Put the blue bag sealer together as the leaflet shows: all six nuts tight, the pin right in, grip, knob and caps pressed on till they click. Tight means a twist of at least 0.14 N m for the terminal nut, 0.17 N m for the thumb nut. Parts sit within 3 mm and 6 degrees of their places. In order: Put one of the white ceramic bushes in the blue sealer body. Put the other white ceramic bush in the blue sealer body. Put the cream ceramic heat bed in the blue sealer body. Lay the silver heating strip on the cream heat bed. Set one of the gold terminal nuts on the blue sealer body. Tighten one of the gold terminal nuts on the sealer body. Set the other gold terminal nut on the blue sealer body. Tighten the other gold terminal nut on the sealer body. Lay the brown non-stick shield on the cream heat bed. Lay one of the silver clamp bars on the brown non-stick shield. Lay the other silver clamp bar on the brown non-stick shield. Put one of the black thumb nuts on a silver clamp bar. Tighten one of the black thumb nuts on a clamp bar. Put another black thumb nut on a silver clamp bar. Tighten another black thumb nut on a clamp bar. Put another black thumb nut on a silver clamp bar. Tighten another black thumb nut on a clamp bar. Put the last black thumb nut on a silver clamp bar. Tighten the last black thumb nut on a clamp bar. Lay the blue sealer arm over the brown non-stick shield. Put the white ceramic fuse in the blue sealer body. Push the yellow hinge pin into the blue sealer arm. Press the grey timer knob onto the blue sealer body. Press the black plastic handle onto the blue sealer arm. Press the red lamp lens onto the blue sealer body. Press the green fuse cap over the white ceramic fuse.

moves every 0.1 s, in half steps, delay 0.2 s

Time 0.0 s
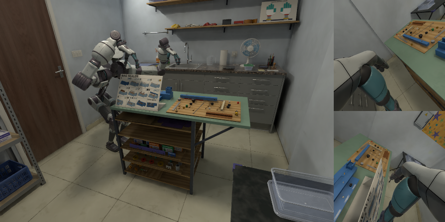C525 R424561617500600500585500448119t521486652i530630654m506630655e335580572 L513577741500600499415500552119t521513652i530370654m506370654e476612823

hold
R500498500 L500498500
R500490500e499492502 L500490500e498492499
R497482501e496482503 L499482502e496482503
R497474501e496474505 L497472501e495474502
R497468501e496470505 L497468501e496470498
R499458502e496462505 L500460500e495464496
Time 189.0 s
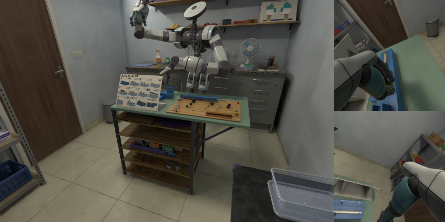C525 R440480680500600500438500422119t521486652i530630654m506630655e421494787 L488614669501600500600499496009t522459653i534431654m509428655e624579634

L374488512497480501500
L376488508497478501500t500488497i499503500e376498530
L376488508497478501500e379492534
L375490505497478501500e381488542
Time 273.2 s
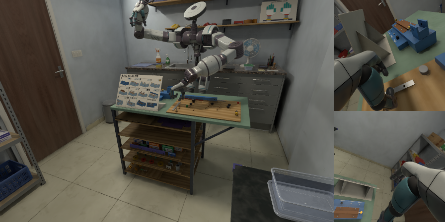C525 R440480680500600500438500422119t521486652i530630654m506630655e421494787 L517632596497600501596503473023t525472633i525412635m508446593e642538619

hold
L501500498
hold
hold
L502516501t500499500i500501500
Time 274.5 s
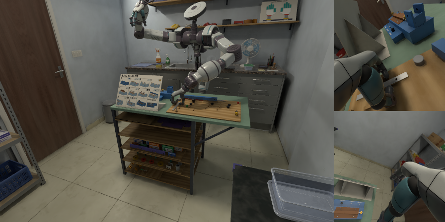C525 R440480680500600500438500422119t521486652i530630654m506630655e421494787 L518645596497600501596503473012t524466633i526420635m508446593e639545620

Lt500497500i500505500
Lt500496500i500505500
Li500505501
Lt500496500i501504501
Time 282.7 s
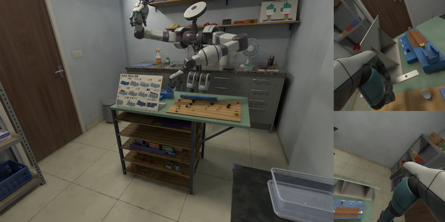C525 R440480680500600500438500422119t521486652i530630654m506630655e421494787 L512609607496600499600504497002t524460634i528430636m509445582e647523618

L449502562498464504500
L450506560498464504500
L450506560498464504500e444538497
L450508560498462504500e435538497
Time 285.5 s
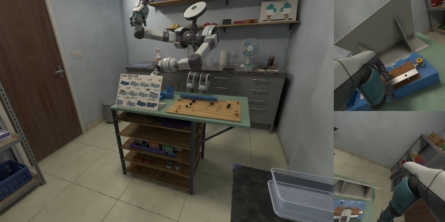C525 R440480680500600500438500422119t521486652i530630654m506630655e421494787 L459626672496599488521513597002t525460634i527430636m509445579e562562642

L501502498501504507500
L501504498504508511500
L501506498505510513500
L500504496504506511500
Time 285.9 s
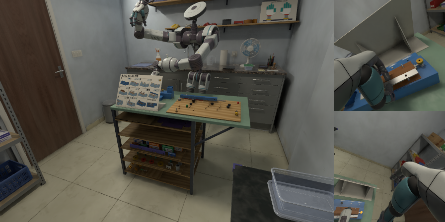C525 R440480680500600500438500422119t521486652i530630654m506630655e421494787 L459627672494599488522513597002t525460634i527430636m509445579e563563641

L501502498503504508500
L500500500
hold
hold
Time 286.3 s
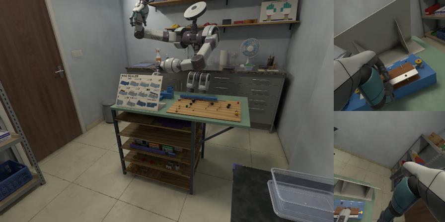C525 R440480680500600500438500422119t521486652i530630654m506630655e421494787 L459627671486599491526512596002t525460634i527430636m509445579e568564639

hold
hold
hold
L500502500501502503500
L500506500
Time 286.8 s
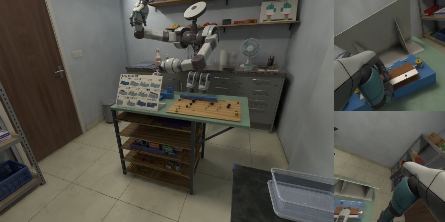C525 R440480680500600500438500422119t521486652i530630654m506630655e421494787 L459628671485599492527512596002t525460634i527430636m509445579e569564639

L500508500e500498500
L500508500e497496501
L500508500
L500510500
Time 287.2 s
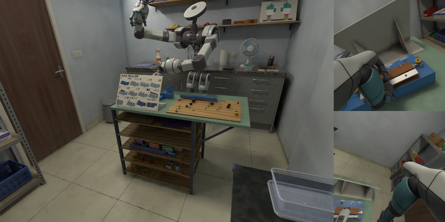C525 R440480680500600500438500422119t521486652i530630654m506630655e421494787 L459629671484598492527512595002t525460634i527430636m509445579e570564638

L500508500
L500504500
R500500500 L500500500
hold
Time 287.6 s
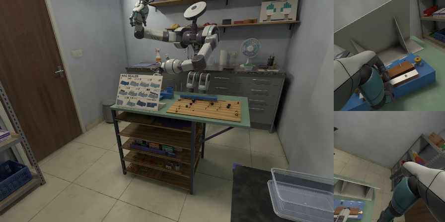C525 R440480680500600500438500422119t521486652i530630654m506630655e421494787 L459630671484598492527512595002t525460634i527430636m509445579e570564639

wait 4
Lt500492497i501507497
Lt500497499i500503499
Lt500501500i500499500
hold
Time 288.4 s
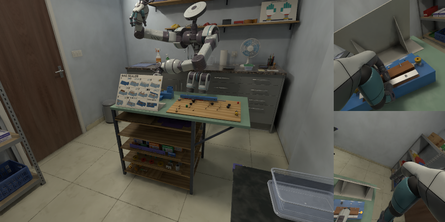C525 R440480680500600500438500422119t521486652i530630654m506630655e421494787 L459630671484598492527512595002t524460634i527430636m509445579e570564639

Lt500502500i500498500
Lt500502500
L500500500t500504500i499496500
Lt500506500i499490500m500501504
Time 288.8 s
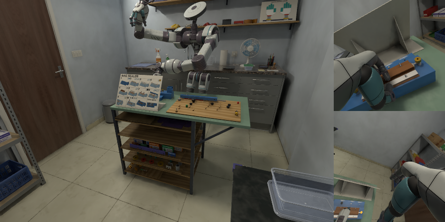C525 R440480680500600500438500422119t521486652i530630654m506630655e421494787 L459630671484598492527512595004t524461634i527429636m509445579e570565639

Lt500508500i498485499m500501508
Lt500505499m500502509
Lt500501499i500496500m500500508
Lt500498499i500501500m500499506
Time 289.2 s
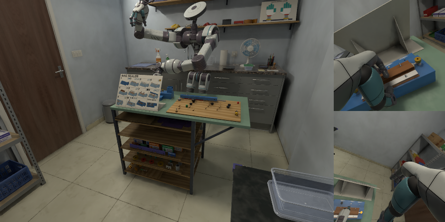C525 R440480680500600500438500422119t521486652i530630654m506630655e421494787 L459630671484598492527512595017t524469634i526416635m509446585e570565639

Lt500498500i500503500
hold
Lm500500501
hold
L500496500
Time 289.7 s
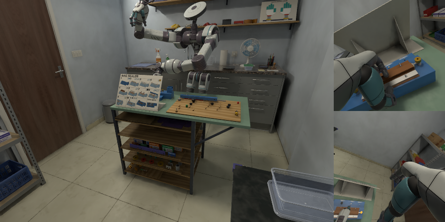C525 R440480680500600500438500422119t521486652i530630654m506630655e421494787 L459630671484598492527512595016t524467633i526416635m509445592e570565639

L500480500
L495464493
L480466468
L468478447e494474490
L468490447e493478492
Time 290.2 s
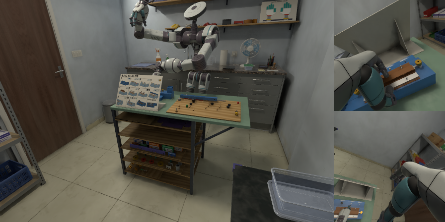C525 R440480680500600500438500422119t521486652i530630654m506630655e421494787 L458626671484598492527512595016t524467633i526417635m509446593e570563638

L476494464
L488498483
hold
hold
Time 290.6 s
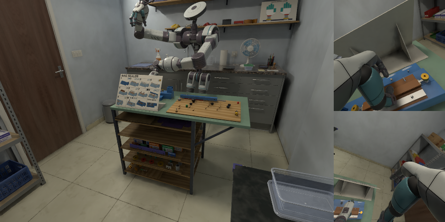C525 R440480680500600500438500422119t521486652i530630654m506630655e421494787 L452623661484598492527512595016t524467633i526417635m509446593e569559636

hold
L503480499t500502500i500498500
L508458497t500505500i500495500
L535444488e528470476
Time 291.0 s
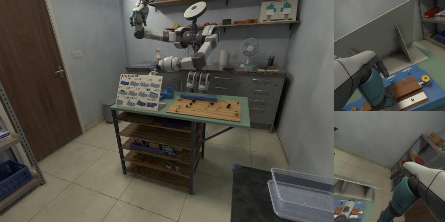C525 R440480680500600500438500422119t521486652i530630654m506630655e421494787 L452623660484598492527512595016t524467633i526417635m509446593e569559636

L567450482501500498500e554468462
L599472471502500496500e584478456
L617498466503502495500e604492460
L624510465e614494463
